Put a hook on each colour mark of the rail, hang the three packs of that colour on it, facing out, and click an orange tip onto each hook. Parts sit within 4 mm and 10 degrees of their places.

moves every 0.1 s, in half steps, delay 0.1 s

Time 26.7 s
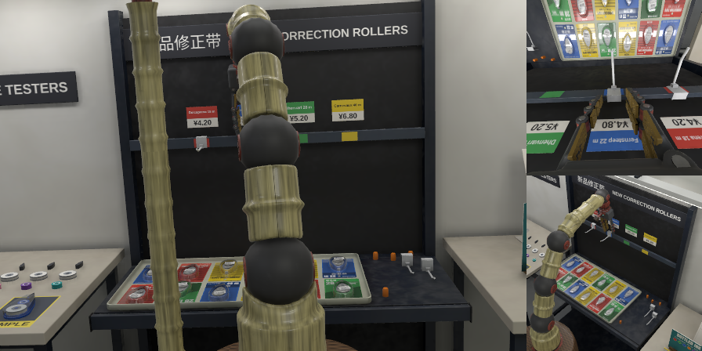C509 R488535680501597525400500505048e498482558

R531480458500498500500
R562500451500496502500
R589518451498496502500
R610538455
R618548460498498500500
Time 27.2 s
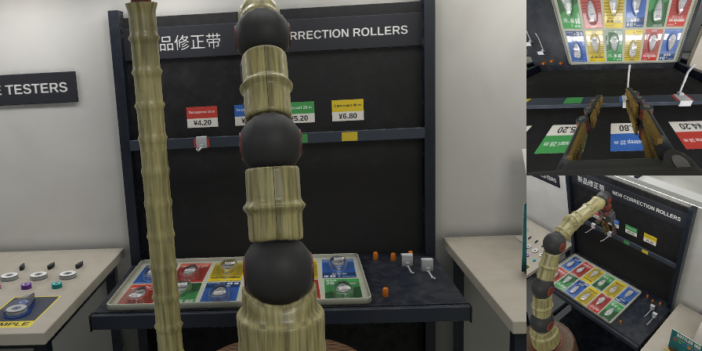C509 R499533671500597525400499503048e502478548

R619558464500498500500
R619562466
R617568468
R614570472
R614574474
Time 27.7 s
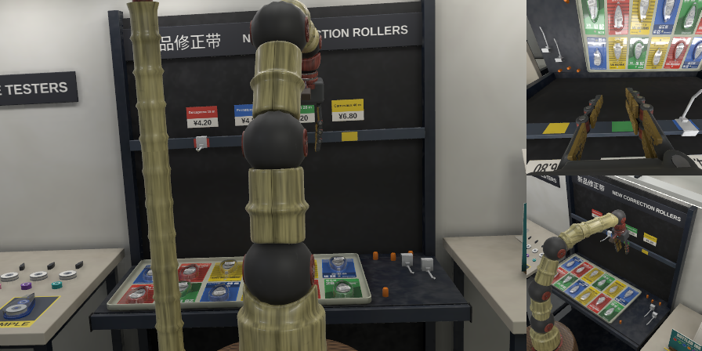C509 R529549662499597524400498501048e509477542

R612576476
R610578475
R608580477502502498500
R605584479
R603588481502504498500
